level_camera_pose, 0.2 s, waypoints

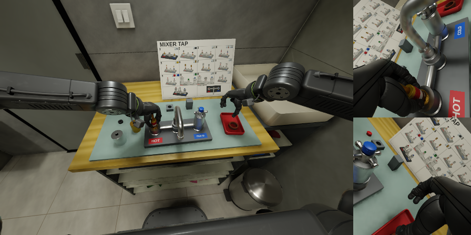R 210 332 341, 0 100 0, -39 0 92, 49, tips 12 8 105, 20 70 106, 6 70 105, -8 34 56, -18 33 50. L -90 362 298, 0 100 0, -62 0 -79, 15, tips 13 -23 104, 20 -51 105, 5 -51 105, -8 -33 50, -18 -33 45. Base. Head -6 48. Camera 445, 0 74 67, 100 0 0
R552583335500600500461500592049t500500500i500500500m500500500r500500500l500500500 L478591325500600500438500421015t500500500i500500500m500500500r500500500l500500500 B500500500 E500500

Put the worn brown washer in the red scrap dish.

R550581335500600500462500593041t500504500i500497500m500495500r500500499 L477588324500600500438500421001t500490498i499505499m500504498r500500498l500499499
